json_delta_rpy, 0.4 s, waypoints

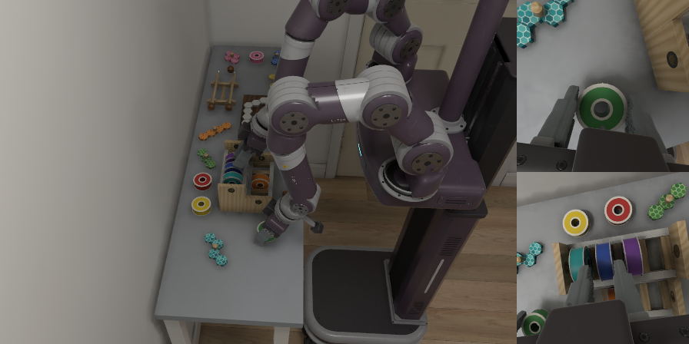R 455 3 153, 48 5 -88, 1 -100 -5, 26. L 373 162 53, 39 -20 -90, -45 -89 1, 55. Base. Camera 350 891 1106, 4 -66 -75, -100 -6 0

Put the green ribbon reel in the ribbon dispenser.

{"right": {"position": {"x": -16.8, "y": -6.2, "z": 26.7}, "rotation": {"roll": 10.1, "pitch": 1.8, "yaw": 4.9}}, "left": {"position": {"x": 2.0, "y": -23.6, "z": 39.2}, "rotation": {"roll": -3.8, "pitch": -5.0, "yaw": -8.0}, "grip": 0.47}, "base": {"forward": 0.0, "left": -0.1, "turn_left": 0.0}}
